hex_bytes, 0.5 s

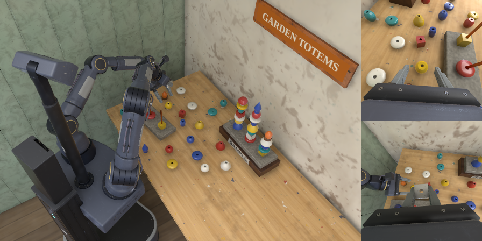R -66 1148 1223, 41 81 42, 72 0 -70, 31. L -88 1361 1328, 44 77 -46, -72 0 -70, 68. Base. Camera 1428, 0 76 65, 100 0 0

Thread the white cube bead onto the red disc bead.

61652351D7598A08D7FFF7DF80A81A7F680B80A61D800800800
